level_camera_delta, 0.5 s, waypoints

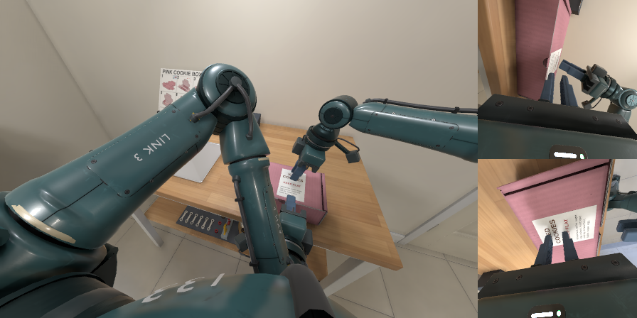R 172 346 343, -19 98 8, -35 1 -94, 20. L 128 343 234, 33 22 92, 8 -98 21, 13. Base. Head 19 40. Camera 446, 0 64 76, 100 0 0

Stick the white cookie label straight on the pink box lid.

R487520466500500500500 L501500500499499500500 B500500500
